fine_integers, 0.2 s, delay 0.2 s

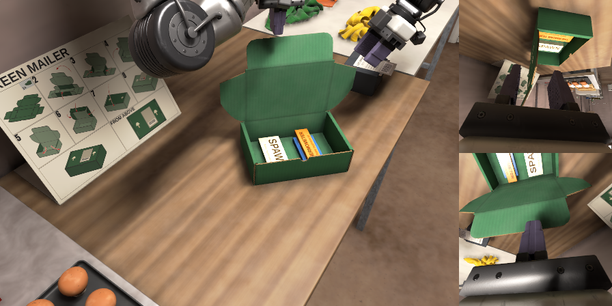R 67 40 1119, 0 0 -100, -19 -98 0, 0. L 111 266 1026, -7 -57 -82, 98 -20 5, 44. Base. Camera 756 -327 1476, -68 25 -69, 36 93 -1
6681,3976,111862,31262,-2972,-15,0,11090,26631,102586,20674,16613,-6038,4405,0,0,0

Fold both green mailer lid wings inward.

6444,3953,111553,31258,-2961,-46,0,11040,26011,101677,20618,16674,-6007,3005,-4,4,1
